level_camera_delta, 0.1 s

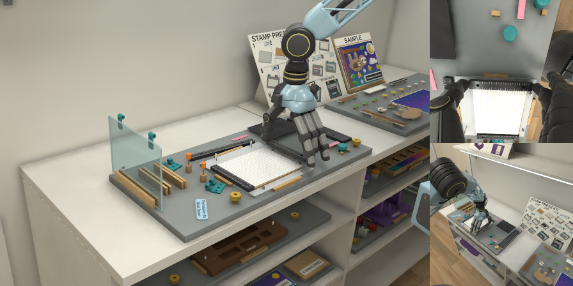R 212 523 1108, 1 100 0, 64 -1 -76, 135, tips 0 -81 176, 30 100 174, 0 77 178, -30 101 173. Base. Camera 1439, 1 43 90, 100 -3 0

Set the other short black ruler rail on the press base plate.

R499502500500500501485t500505501i500500500m500492502r500500500
